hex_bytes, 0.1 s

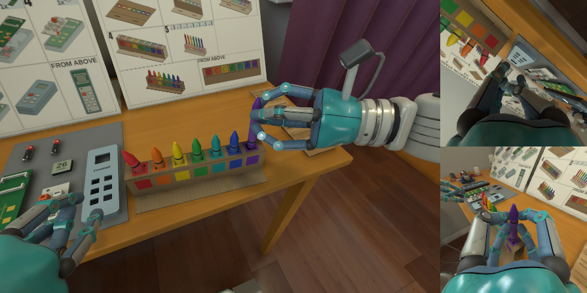R 61 188 238, -92 19 33, 36 70 61, 19, tips 0 -16 122, 17 0 122, 0 16 122, -15 0 122. L -179 240 97, -9 56 83, 6 83 -55, 0, tips 0 -22 111, 18 0 130, 0 -25 130, -17 0 131. Base. Head -20 47. Camera 314, 0 73 68, 100 0 0

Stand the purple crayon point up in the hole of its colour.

7EA81B807800800800F74800800800800800800800800800800800800800800800800800800FFF800800800800800800800800800800800800800800800800800
